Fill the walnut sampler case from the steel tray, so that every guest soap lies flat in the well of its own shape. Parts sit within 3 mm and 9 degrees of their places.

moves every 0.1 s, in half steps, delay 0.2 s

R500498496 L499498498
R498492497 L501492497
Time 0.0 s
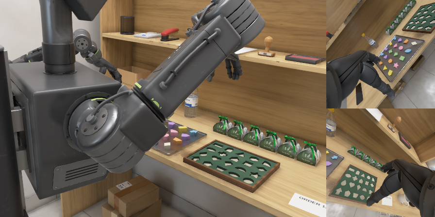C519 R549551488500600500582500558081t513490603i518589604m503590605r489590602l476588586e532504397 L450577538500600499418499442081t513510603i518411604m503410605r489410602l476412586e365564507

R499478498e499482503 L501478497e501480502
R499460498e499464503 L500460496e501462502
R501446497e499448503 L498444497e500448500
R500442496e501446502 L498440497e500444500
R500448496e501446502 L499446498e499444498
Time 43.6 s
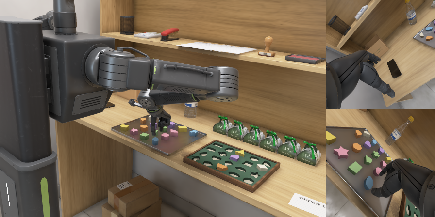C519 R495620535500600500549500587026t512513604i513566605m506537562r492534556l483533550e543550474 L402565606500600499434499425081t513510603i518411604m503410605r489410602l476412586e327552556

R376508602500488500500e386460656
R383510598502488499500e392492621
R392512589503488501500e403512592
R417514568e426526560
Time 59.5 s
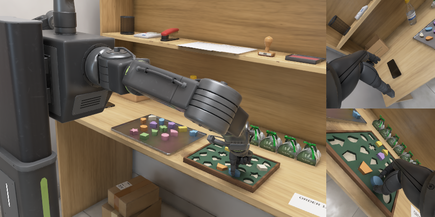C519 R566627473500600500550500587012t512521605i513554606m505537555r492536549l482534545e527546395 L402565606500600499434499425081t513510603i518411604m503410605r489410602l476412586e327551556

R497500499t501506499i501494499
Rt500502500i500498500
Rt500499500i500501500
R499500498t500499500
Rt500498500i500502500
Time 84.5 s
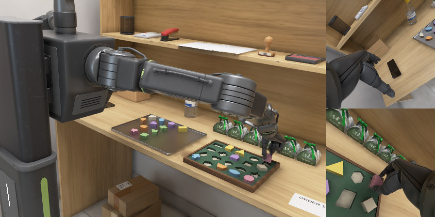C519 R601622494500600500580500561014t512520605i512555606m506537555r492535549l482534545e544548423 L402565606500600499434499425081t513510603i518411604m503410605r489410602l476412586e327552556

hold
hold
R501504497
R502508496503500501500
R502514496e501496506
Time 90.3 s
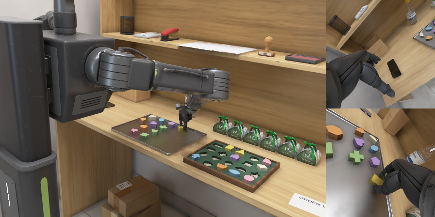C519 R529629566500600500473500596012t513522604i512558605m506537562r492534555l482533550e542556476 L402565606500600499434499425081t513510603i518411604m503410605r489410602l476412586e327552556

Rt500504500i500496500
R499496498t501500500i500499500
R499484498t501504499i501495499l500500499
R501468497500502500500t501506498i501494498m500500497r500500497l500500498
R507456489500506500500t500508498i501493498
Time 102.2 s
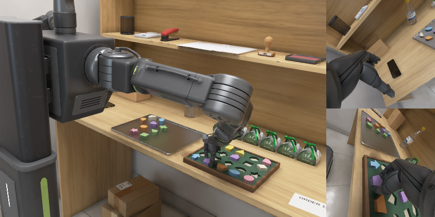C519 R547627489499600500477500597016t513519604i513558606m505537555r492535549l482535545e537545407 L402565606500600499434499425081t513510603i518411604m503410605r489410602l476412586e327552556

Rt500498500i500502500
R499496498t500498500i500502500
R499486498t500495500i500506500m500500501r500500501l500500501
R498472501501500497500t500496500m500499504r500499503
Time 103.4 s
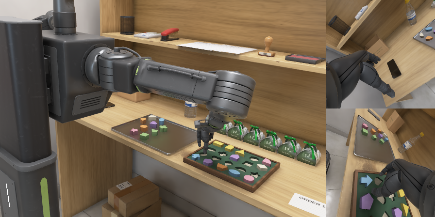C519 R539619505500600500476500597026t512513605i512566606m505537562r492534555l482533549e543543420 L402565606500600499434499425081t513510603i518411604m503410605r489410602l476412586e327552556

R415498647
R415502647502498499500e510510667
R416506649e495518666
R418510648e482518662
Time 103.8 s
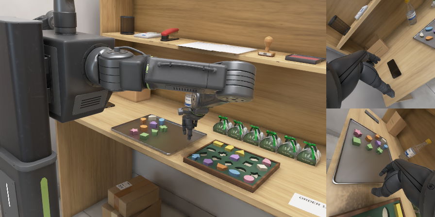C519 R526619530500600499475501597026t512513605i512566606m505537562r492534556l482533550e549543446 L402565606500600499434499425081t513510603i518411604m503410605r489410602l476412586e327552556

R421512641
R428516628503498501500
R442520597
R463524565
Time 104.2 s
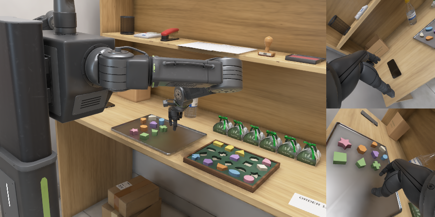C519 R513621554500600499474501597026t512513605i512566606m505537562r492534556l483533550e545546472 L402565606500600499434499425081t513510603i518411604m503410605r489410602l476412586e327553556

R481520531
hold
hold
hold
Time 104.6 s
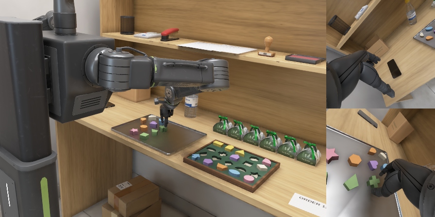C519 R507624565500600499473501596026t512513605i512566606m505537562r492534556l483533550e541550480 L402565606500600499434499425081t513510603i518411604m503410605r489410602l476412586e327553556

hold
R500512500t500505500i500494500
R500522500
R501526497t500505500i500493500
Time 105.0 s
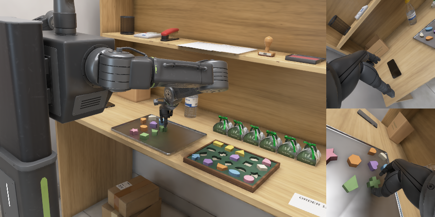C519 R507625565500600500474500596024t513514605i512564606m505537562r492534556l483533550e541550480 L402565606500600499434499425081t513510603i518411604m503410605r489410602l476412586e327553556

R501518497t500505500i500493500
R501510497t500504500i500493500
Rt500504500i501493500
Rt500501500i500496499
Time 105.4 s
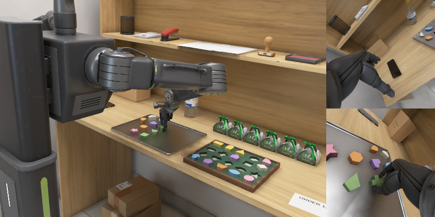C519 R507628565500600500473500596014t513520605i512556606m505537562r492534556l483533550e540553481 L402565606500600499434499425081t513510603i518411604m503410605r489410602l476412586e327553556

Rt501506499i501493498m500500499r500500499l500500499
Rt501508498i501492497m500500497r500500497l500500498
R501496497t501510498i501492498
R501484497m500500497l500500498
R502468495t500508498i501492498m500500497r500500498l500500498
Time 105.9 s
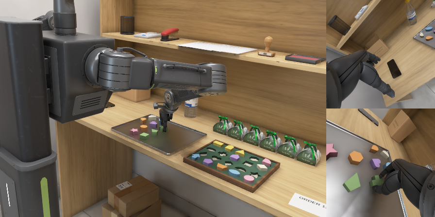C519 R507629565500600500474500596012t513520605i513553605m505537560r492534554l482533549e540553481 L402565606500600499434499425081t513510603i518411604m503410605r489410602l476412586e327553556

R507456489500502500500r500500498
R519452477m500500497r500500498l500500498e514466476
R543458455500504500500e525464447
R571466430500506500500e530468423
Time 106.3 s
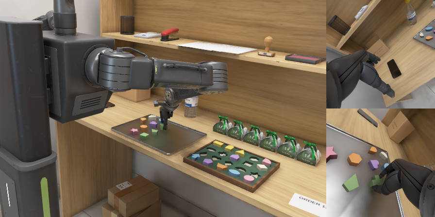C519 R507624565500600500474500597012t512521604i513554606m505537557r492534551l482533547e542549479 L402565606500600499434499425081t513510603i518411604m503410605r489410602l476412586e327553556

R593478408500510500500t501508499r500501499l500501499e534470398
R605482397500510500500
R611490391500512500500
R614492389500512500500r499501499
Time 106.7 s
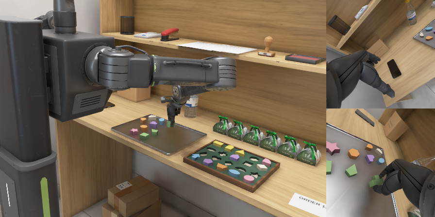C519 R521618551500600500478500598012t513521605i513554606m505537555r492534550l482534545e547544464 L402565606500600499434499425081t513510603i518411604m503410605r489410602l476412586e327552556

R613496387498512501500
R615500386498510501500
R613504387498510501500
R614508389500510500500e486504398
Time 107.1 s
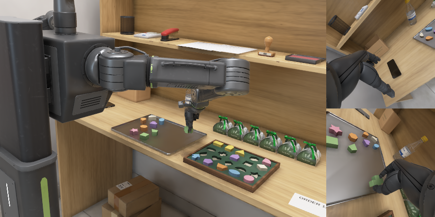C519 R539617533500600500485500599012t513521605i513554606m505537555r491535549l482534545e548543443 L402565606500600499434499425081t513510603i518411604m503410605r489410602l476412586e327552556

R608510395500510500500e483502413
R597512404500510500500
R573516426499508498500
R549520449
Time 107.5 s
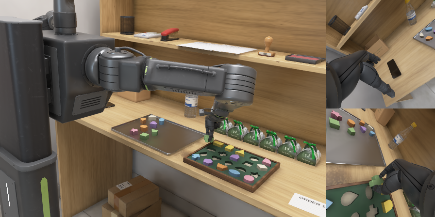C519 R555619518500600501490499599012t513521605i513554606m505537555r491535549l482534545e546544427 L402565606500600499434499425081t513510603i518411604m503410605r489410602l476412586e327552556

R526518474
hold
hold
hold
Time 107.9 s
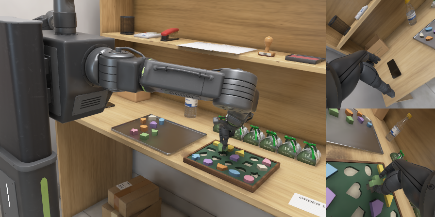C519 R564622510500600500493500600012t513521605i513554606m505537555r491535549l482534545e545545424 L402565606500600499434499425081t513510603i518411604m503410605r489410602l476412586e327552556

R499498498
hold
R499502498
R498506501498500501500
R498512501
R498516501
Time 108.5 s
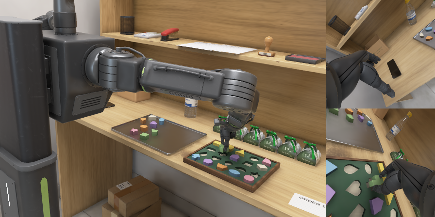C519 R564622509500600500493500600012t513521605i513554606m505537555r491535549l482534545e545546424 L402565606500600499434499425081t513510603i518411604m503410605r489410602l476412586e327552556

R499520498
R499522498
R499520498
hold
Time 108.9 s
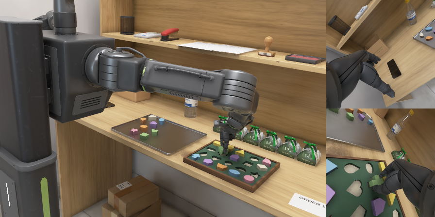C519 R564626510500600499493501600012t513521605i513554606m505537555r491535549l482534545e545547426 L402565606500600499434499425081t513510603i518411604m503410605r489410602l476412586e327552556

hold
hold
hold
R499500498t501504499i501496499
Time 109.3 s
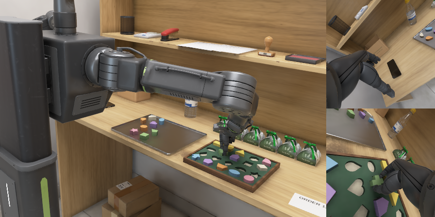C519 R564627510500600499493501600012t513521605i513554606m505537555r491535549l482534545e545547426 L402565606500600499434499425081t513510603i518411604m503410605r489410602l476412586e327552556

R499500498501500502500t501500500i500499500
Rt500499500i500501500
R499500498t500499500i500502500
Rt500498500i500502500
R499498498t500497500i500503500
